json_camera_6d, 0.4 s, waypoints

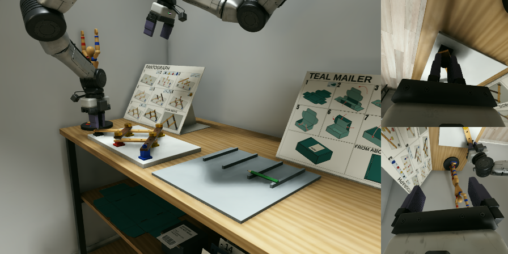R -128 -359 1139, -34 86 37, -50 16 -85, 94. L -358 -13 1140, 1 97 25, 57 -21 80, 17. Camera 336, -1 -97 -25
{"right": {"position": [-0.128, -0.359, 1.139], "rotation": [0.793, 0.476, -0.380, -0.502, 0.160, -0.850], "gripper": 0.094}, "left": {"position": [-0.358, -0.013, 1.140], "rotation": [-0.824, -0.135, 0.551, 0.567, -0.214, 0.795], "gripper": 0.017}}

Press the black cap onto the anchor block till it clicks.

{"right": {"position": [-0.129, -0.359, 1.139], "rotation": [0.793, 0.476, -0.379, -0.502, 0.160, -0.850], "gripper": 0.094}, "left": {"position": [-0.358, -0.005, 1.143], "rotation": [-0.823, -0.136, 0.551, 0.567, -0.214, 0.795], "gripper": 0.000}}
